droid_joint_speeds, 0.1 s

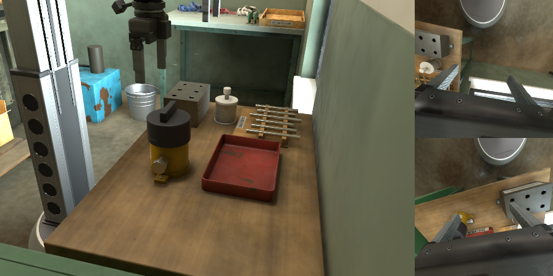R joints 83 43 -97 126 -84 -10 172, 408 -268 166, 0 0 -100, 0 100 0, 110. L joints 104 17 -108 117 -71 5 -171, 442 118 242, 0 0 -100, 0 100 0, 110. Torso joints 885. Camera 738 -982 403, -23 85 -47, 96 27 4

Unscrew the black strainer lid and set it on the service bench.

[0.00, 0.00, 0.00, -0.01, 0.00, 0.00, -0.01, 0.00, 0.00, 0.00, 0.00, -0.01, 0.00, 0.01, -0.01, 0.00, 0.000]
